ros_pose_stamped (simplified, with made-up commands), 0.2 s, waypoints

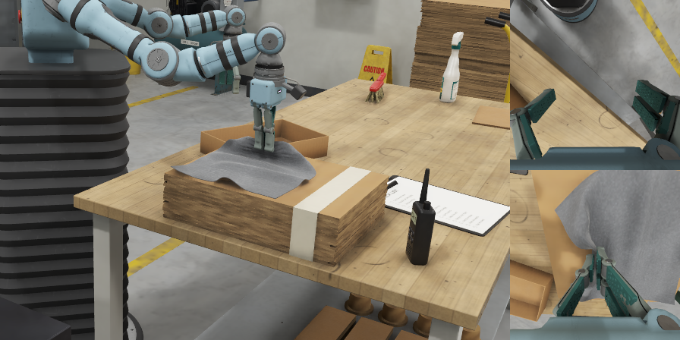R 451 -492 147, 3 2 -100, -70 -71 -3, 2. L 552 212 106, 0 0 -100, 0 100 0, 120. Camera -12 -1875 588, 29 90 -33, 96 -28 6
right_pose: {position: {x: 0.4507, y: -0.4924, z: 0.1473}, orientation: {x: -0.925, y: 0.380, z: -0.011, w: 0.015}}
right_gripper: {position: 0.0023}
left_pose: {position: {x: 0.5523, y: 0.2117, z: 0.1065}, orientation: {x: 0.000, y: -1.000, z: 0.000, w: 0.001}}
left_gripper: {position: 0.1200}

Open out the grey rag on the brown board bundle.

right_pose: {position: {x: 0.4263, y: -0.5153, z: 0.1516}, orientation: {x: -0.925, y: 0.380, z: -0.012, w: 0.021}}
right_gripper: {position: 0.0000}
left_pose: {position: {x: 0.5520, y: 0.2122, z: 0.1064}, orientation: {x: 0.000, y: -1.000, z: 0.000, w: 0.000}}
